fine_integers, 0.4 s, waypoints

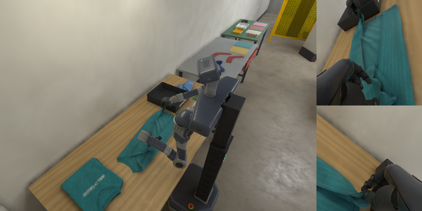R 500 -220 883, 24 0 -97, 97 0 24, 0, tips 20 51 121, 26 58 127, 5 39 118, -10 43 56, -22 41 51. L 352 203 886, 0 0 -100, -49 87 0, 19, tips 15 -23 125, 15 -71 125, 6 -44 74, -10 -40 66, -21 -39 59. Base. Camera -198 873 1987, 44 -63 -64, -82 -57 0
49986,-22031,88349,20963,20917,2590,0,2013,5084,12075,2587,5819,12716,502,3878,11774,-1043,4268,5625,-2180,4136,5131,35239,20292,88593,-8033,30363,37,1904,1451,-2305,12456,1537,-7060,12542,607,-4357,7412,-1002,-4040,6588,-2121,-3885,5924,0,0,0

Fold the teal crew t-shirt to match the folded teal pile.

47093,-22048,86075,20533,20461,3360,0,2060,7827,10295,1840,3264,11574,460,3706,11614,-1063,4292,5589,-2140,4134,5133,35243,20298,88587,-8033,30360,40,1907,1475,-2361,12460,1485,-7013,12538,624,-4344,7421,-1008,-4055,6565,-2093,-3887,5927,-2,5,1
